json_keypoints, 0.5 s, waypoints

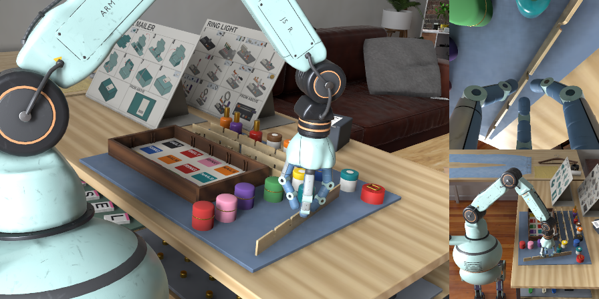R -188 -476 50, -1 0 -100, -97 -23 1, 21, tips 0 -18 147, 16 9 147, -16 9 146. Base. Camera -789 271 518, 70 -62 -36, -64 -76 6
{"arm": {"points": [-187.6, -476.2, 169.8, -168.4, -471.5, 49.7, -208.3, -480.8, 49.9], "thumb": [0.0, -18.3, 146.8], "index": [15.9, 9.1, 146.5], "middle": [-16.3, 9.5, 146.5]}, "base": [0.0, 0.0, 0.000]}

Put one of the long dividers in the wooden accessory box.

{"arm": {"points": [-187.2, -475.6, 158.1, -177.1, -472.7, 38.1, -198.6, -477.7, 38.2], "thumb": [0.0, -6.5, 146.9], "index": [8.2, 4.1, 146.6], "middle": [-8.6, 4.4, 146.6]}, "base": [0.1, 0.1, 0.000]}
